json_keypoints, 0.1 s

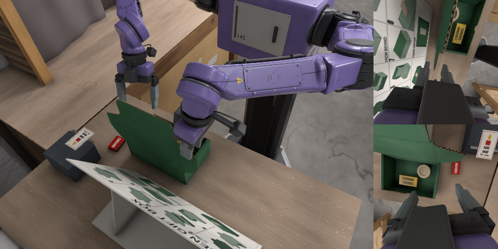R 554 -155 166, 28 15 -95, 42 -91 -2, 94. L 618 105 210, 2 -17 -99, -99 -10 0, 30. Camera 907 373 737, -48 -46 -75, -63 77 -6
{"right": {"points": [520.1, -173.0, 280.0, 529.6, -103.6, 167.1, 577.9, -206.8, 165.3]}, "left": {"points": [616.0, 125.2, 328.7, 593.5, 102.2, 210.4, 643.1, 107.3, 210.5]}}

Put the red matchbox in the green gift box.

{"right": {"points": [548.7, -218.8, 303.8, 588.2, -148.6, 198.2, 618.9, -258.3, 198.2]}, "left": {"points": [616.1, 125.0, 329.0, 593.5, 102.1, 210.7, 643.1, 107.2, 210.7]}}
